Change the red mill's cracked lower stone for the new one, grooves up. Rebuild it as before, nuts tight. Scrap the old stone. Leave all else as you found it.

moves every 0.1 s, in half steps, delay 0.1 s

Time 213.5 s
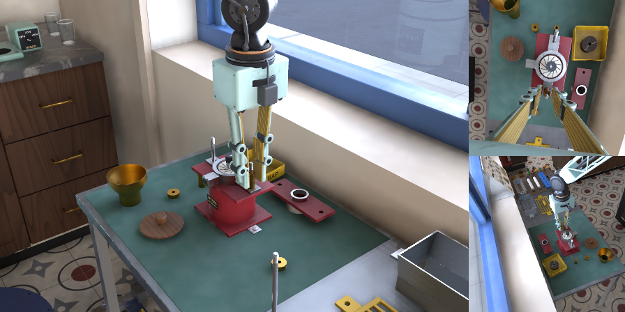C529 R507632469500600500581500558030e418474492

R500456500
R500436500
R498432504
R487434520
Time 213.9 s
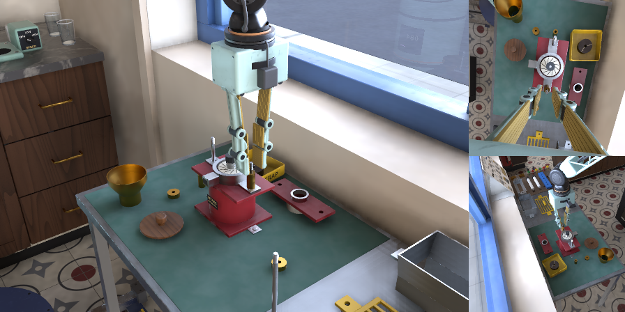C529 R507623468500600500581500558030e414470493

R472442542
R451462571
R436480595
R429498607
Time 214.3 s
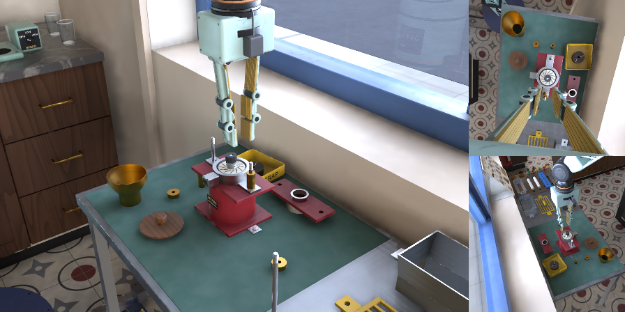C529 R499612480501600500581500558030e406461499

R429518607
R432544602
R437564593
R450590573
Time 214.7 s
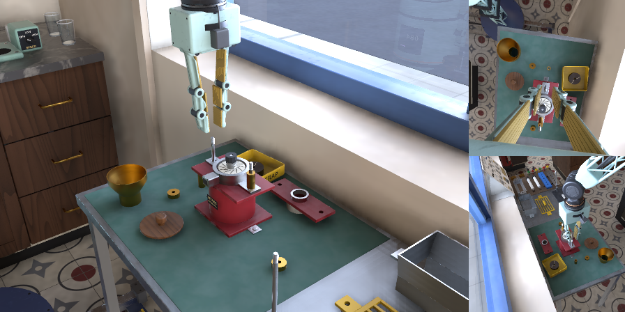C529 R484618502501600499581500558030e398452511

R463608555
R479616530
R491608511
R497582501503502499500
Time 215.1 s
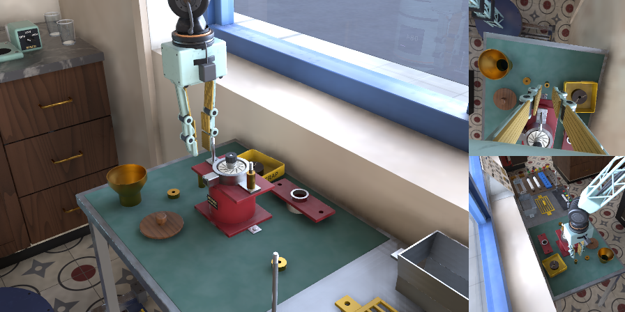C529 R478640511500600499581501558030e406459517

R500556500
R500528500
hold
R500502500
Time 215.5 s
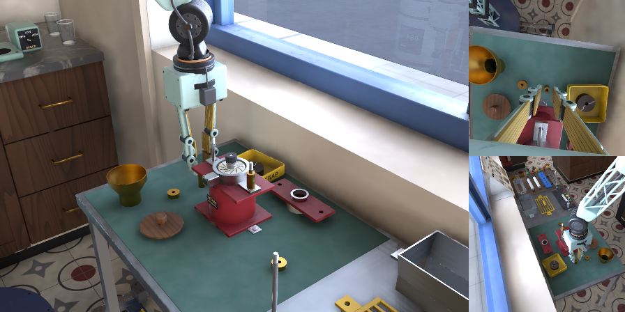C529 R478651511500600500582500557030e414466516

hold
hold
hold
R500514500
